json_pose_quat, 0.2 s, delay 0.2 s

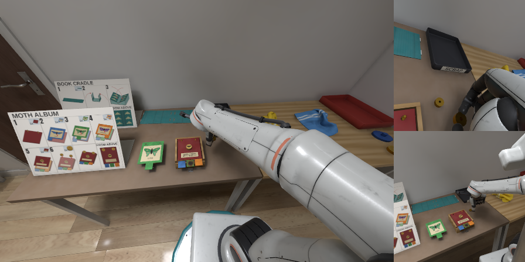R 478 98 79, 1 1 -100, 84 -54 0, 8, tips 25 47 154, 25 87 156, 9 64 90, -14 60 80, -31 59 72. Base. Camera 22 161 594, 71 4 -70, 6 -100 0
{"arm": {"position": [0.478, 0.098, 0.079], "rotation": [0.001, -0.876, -0.482, -0.004], "gripper": 0.008, "thumb": [0.025, 0.047, 0.154], "index": [0.025, 0.087, 0.156], "middle": [0.009, 0.064, 0.090], "ring": [-0.014, 0.060, 0.080], "little": [-0.031, 0.059, 0.072]}, "base": [0.000, 0.000, 0.000]}

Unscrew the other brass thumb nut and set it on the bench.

{"arm": {"position": [0.473, 0.069, 0.028], "rotation": [-0.001, -0.849, -0.529, -0.004], "gripper": 0.000, "thumb": [0.026, 0.055, 0.151], "index": [0.026, 0.079, 0.152], "ring": [-0.014, 0.061, 0.080], "little": [-0.030, 0.059, 0.072]}}
